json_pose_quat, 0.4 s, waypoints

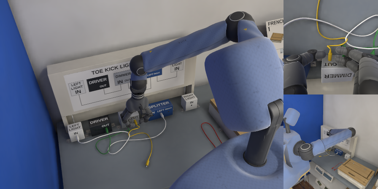R 771 -15 42, 3 10 -99, 10 99 10, 24, tips 0 -24 159, 15 23 160, -15 22 160. Base. Camera -168 310 1030, 73 -28 -63, -40 -91 -6
{"arm": {"position": [0.771, -0.015, 0.042], "rotation": [0.013, 0.053, 0.997, 0.051], "gripper": 0.024, "thumb": [0.000, -0.024, 0.159], "index": [0.015, 0.023, 0.160], "middle": [-0.015, 0.022, 0.160]}, "base": [0.000, 0.000, 0.000]}

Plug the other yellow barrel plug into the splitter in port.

{"arm": {"position": [0.733, -0.011, 0.082], "rotation": [0.035, -0.026, 0.998, 0.050], "gripper": 0.023, "index": [0.015, 0.022, 0.160]}}
